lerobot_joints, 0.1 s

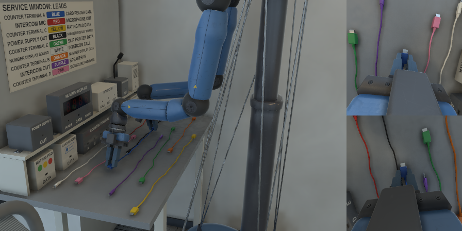R joints -21 1 85 -23 -98 116, 407 -181 37, -4 -42 -90, -100 10 0, 17. L joints -10 2 85 -25 -88 95, 446 247 35, 4 42 -91, 100 -10 0, 17. Torso joints 794. Base. Camera -78 1392 655, 22 -92 -32, -97 -24 1
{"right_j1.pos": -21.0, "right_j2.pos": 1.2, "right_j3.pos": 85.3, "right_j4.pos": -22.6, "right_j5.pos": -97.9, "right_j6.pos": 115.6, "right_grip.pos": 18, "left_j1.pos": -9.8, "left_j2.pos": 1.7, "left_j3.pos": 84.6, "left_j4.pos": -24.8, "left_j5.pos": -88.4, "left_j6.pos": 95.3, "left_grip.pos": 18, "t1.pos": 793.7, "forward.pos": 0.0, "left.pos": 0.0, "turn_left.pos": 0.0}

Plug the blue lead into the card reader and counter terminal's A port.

{"right_j1.pos": -21.0, "right_j2.pos": 1.4, "right_j3.pos": 86.5, "right_j4.pos": -22.8, "right_j5.pos": -99.3, "right_j6.pos": 115.0, "right_grip.pos": 0, "left_j1.pos": -9.8, "left_j2.pos": 1.6, "left_j3.pos": 86.0, "left_j4.pos": -24.8, "left_j5.pos": -89.8, "left_j6.pos": 94.7, "left_grip.pos": 0, "t1.pos": 793.8, "forward.pos": -0.3, "left.pos": -0.1, "turn_left.pos": 0.0}
